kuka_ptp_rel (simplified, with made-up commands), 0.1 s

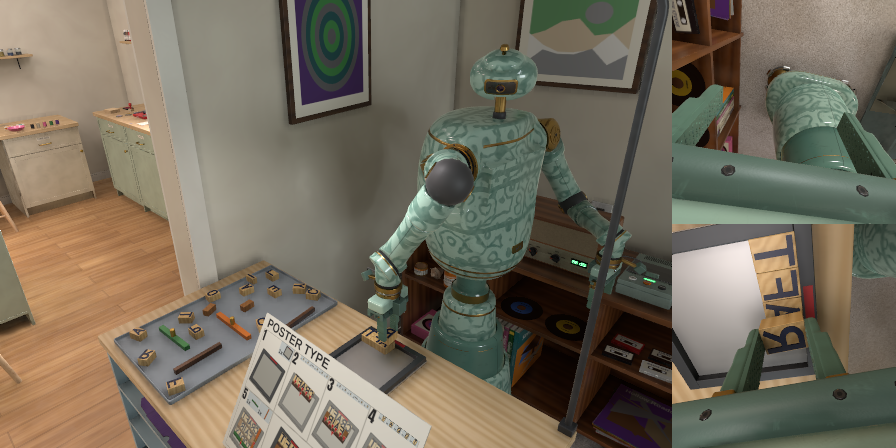R joints 122 44 128 133 110 41 155, 78 -481 930, 0 1 -100, -14 99 1, 39. L joints 15 35 -41 112 74 -119 86, 331 208 839, 0 0 -100, 0 -100 0, 110. Torso joints 419. Base. Camera 771 -1206 1711, -70 57 -42, 65 76 -4

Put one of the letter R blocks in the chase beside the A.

R: PTP_REL {A1 1.43, A2 0.15, A3 0.26, A4 -0.07, A5 1.28, A6 -2.02, A7 0.65}
R: GRIP(29.9)
L: PTP_REL {A1 0.06, A2 0.05, A3 0.03, A4 0.13, A5 0.18, A6 -0.17, A7 0.14}
SET_torso({t1 -0.8})
